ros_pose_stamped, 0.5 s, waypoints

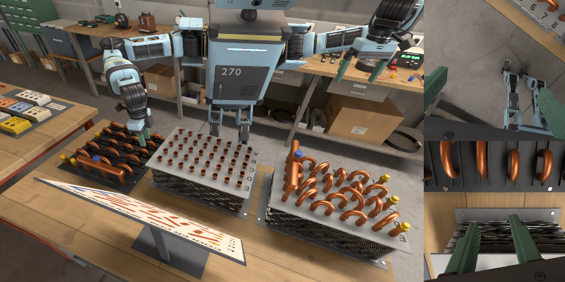R 426 -428 160, 0 1 -100, -99 15 0, 36. L 409 331 440, 0 0 -100, 0 -100 0, 110. Base. Camera 1027 -200 705, -74 6 -67, 4 100 5
right_pose: {position: {x: 0.4263, y: -0.4283, z: 0.1602}, orientation: {x: -0.651, y: 0.759, z: 0.001, w: 0.004}}
right_gripper: {position: 0.0362}
left_pose: {position: {x: 0.4091, y: 0.3312, z: 0.4396}, orientation: {x: -1.000, y: 0.000, z: 0.001, w: 0.001}}
left_gripper: {position: 0.1100}
base: {forward: 0.0000, left: 0.0000, turn_left: 0.000}

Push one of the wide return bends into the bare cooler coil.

right_pose: {position: {x: 0.4244, y: -0.4969, z: 0.0800}, orientation: {x: -0.560, y: 0.828, z: 0.000, w: 0.004}}
left_pose: {position: {x: 0.4093, y: 0.3313, z: 0.4395}, orientation: {x: -1.000, y: 0.000, z: 0.001, w: 0.001}}
base: {forward: -0.0001, left: -0.0001, turn_left: 0.000}
